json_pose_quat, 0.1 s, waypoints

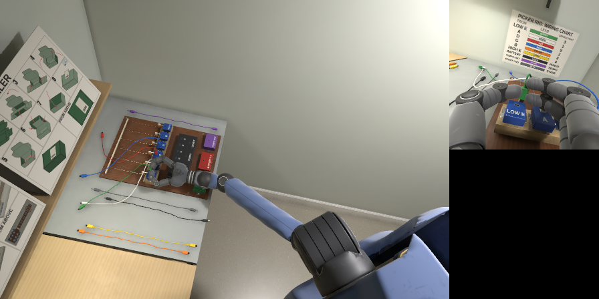R 306 -954 97, 81 -58 -6, -56 -80 23, 6, tips 0 -15 158, 15 12 160, -15 13 160. Base. Camera 505 -137 1557, -32 -45 -83, -90 42 12
{"arm": {"position": [0.306, -0.954, 0.097], "rotation": [0.285, 0.713, -0.141, 0.625], "gripper": 0.006, "thumb": [0.000, -0.015, 0.158], "index": [0.015, 0.012, 0.160], "middle": [-0.015, 0.013, 0.160]}, "base": [0.000, 0.000, 0.000]}

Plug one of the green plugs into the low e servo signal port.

{"arm": {"position": [0.307, -0.952, 0.093], "rotation": [0.285, 0.715, -0.142, 0.623], "gripper": 0.000, "thumb": [0.000, -0.011, 0.156], "index": [0.015, 0.010, 0.158], "middle": [-0.015, 0.010, 0.158]}}
